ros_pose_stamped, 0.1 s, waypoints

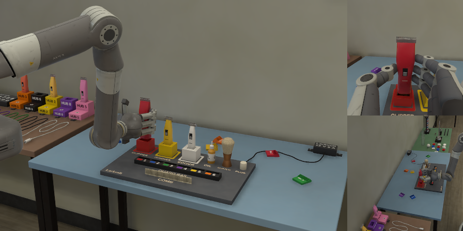R 764 43 156, 97 23 -10, 23 -97 0, 34, tips 0 -29 175, 30 30 178, 0 28 177, -30 28 177. Base. Camera -419 -1029 732, 74 58 -33, 62 -79 0
pose: {position: {x: 0.7636, y: 0.0435, z: 0.1557}, orientation: {x: -0.736, y: -0.086, z: -0.667, w: 0.080}}
gripper: {position: 0.0342}
thumb: {thumb_x: 0.0000, thumb_y: -0.0294, thumb_z: 0.1754}
index: {index_x: 0.0303, index_y: 0.0296, index_z: 0.1778}
middle: {middle_x: 0.0000, middle_y: 0.0282, middle_z: 0.1774}
ring: {ring_x: -0.0303, ring_y: 0.0281, ring_z: 0.1774}
base: {forward: 0.0000, left: 0.0000, turn_left: 0.000}

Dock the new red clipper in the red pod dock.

pose: {position: {x: 0.7639, y: 0.0442, z: 0.1547}, orientation: {x: -0.737, y: -0.087, z: -0.666, w: 0.079}}
gripper: {position: 0.0199}
thumb: {thumb_x: 0.0000, thumb_y: -0.0113, thumb_z: 0.1692}
index: {index_x: 0.0303, index_y: 0.0183, index_z: 0.1750}
middle: {middle_x: 0.0000, middle_y: 0.0189, middle_z: 0.1747}
ring: {ring_x: -0.0303, ring_y: 0.0191, ring_z: 0.1754}
base: {forward: 0.0000, left: 0.0000, turn_left: -0.001}
